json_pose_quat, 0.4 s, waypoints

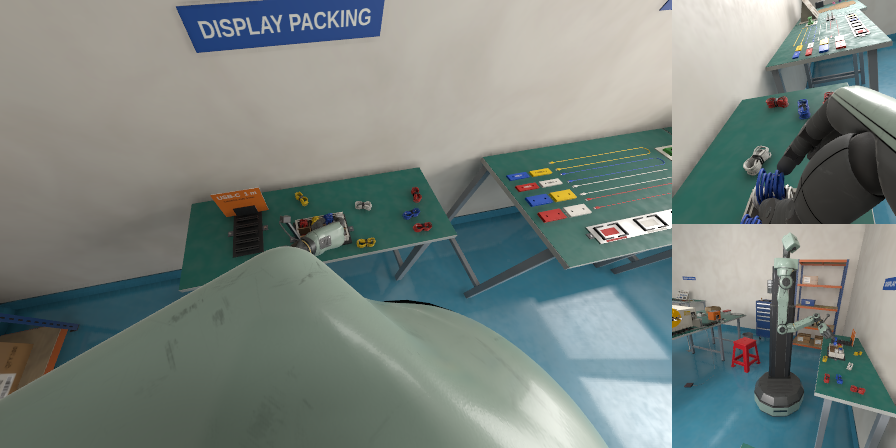R 286 415 931, 42 66 -62, 87 -50 5, 16, tips 20 32 149, 20 81 150, 8 53 76, -14 51 68. Base. Head 56 59. Camera 68 56 1597, 29 43 -85, 83 -56 0
{"arm": {"position": [0.286, 0.415, 0.931], "rotation": [0.197, -0.773, -0.461, -0.388], "gripper": 0.016, "thumb": [0.020, 0.032, 0.149], "index": [0.020, 0.081, 0.150], "middle": [0.008, 0.053, 0.076], "ring": [-0.014, 0.051, 0.068]}, "base": [0.000, 0.000, 0.000], "head": [0.972, 1.024]}

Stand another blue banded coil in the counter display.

{"arm": {"position": [0.279, 0.417, 0.905], "rotation": [0.233, -0.785, -0.416, -0.396], "gripper": 0.001, "thumb": [0.021, 0.041, 0.147], "index": [0.021, 0.072, 0.148]}, "head": [0.971, 1.024]}
